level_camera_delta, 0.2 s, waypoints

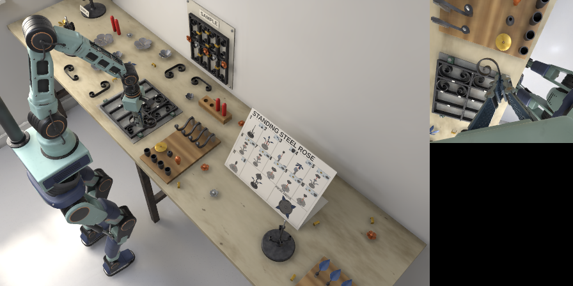R -330 1335 1124, 0 100 0, -22 0 -98, 2. Base. Camera 1468, 0 80 60, 100 0 0

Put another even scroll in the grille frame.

R500500500500500500498 B500525500
